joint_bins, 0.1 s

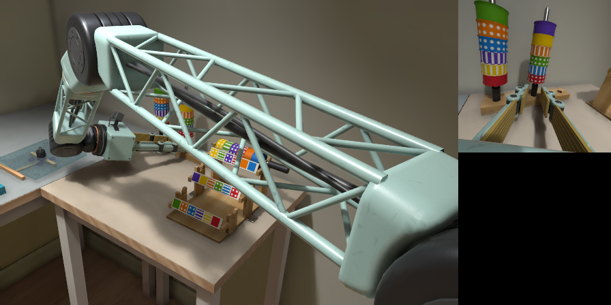R joints 18 83 54 -76 84 136, 853 -612 50, -39 -89 -24, -92 40 1, 34. Torso joints 182. Base. Camera 100 252 596, 48 -76 -44, -83 -56 7

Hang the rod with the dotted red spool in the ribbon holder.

129 128 128 127 127 128 49 128 128 128 128
